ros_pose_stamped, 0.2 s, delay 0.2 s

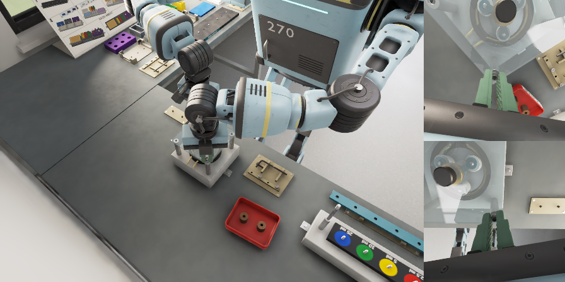R 432 -129 138, 0 0 -100, 22 -98 0, 8. L 554 -11 138, 0 0 -100, -63 78 0, 9. Base. Camera 872 272 781, -46 -38 -80, -60 80 -3
right_pose: {position: {x: 0.4322, y: -0.1289, z: 0.1382}, orientation: {x: -0.994, y: -0.111, z: -0.001, w: 0.000}}
right_gripper: {position: 0.0083}
left_pose: {position: {x: 0.5537, y: -0.0107, z: 0.1380}, orientation: {x: 0.335, y: -0.942, z: 0.000, w: 0.000}}
left_gripper: {position: 0.0086}
base: {forward: 0.0000, left: 0.0000, turn_left: 0.000}

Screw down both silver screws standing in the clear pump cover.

right_pose: {position: {x: 0.4312, y: -0.1292, z: 0.1381}, orientation: {x: -0.940, y: 0.340, z: -0.002, w: 0.000}}
right_gripper: {position: 0.0004}
left_pose: {position: {x: 0.5526, y: -0.0108, z: 0.1381}, orientation: {x: -0.116, y: -0.993, z: 0.000, w: 0.000}}
left_gripper: {position: 0.0000}
base: {forward: 0.0001, left: 0.0000, turn_left: 0.000}
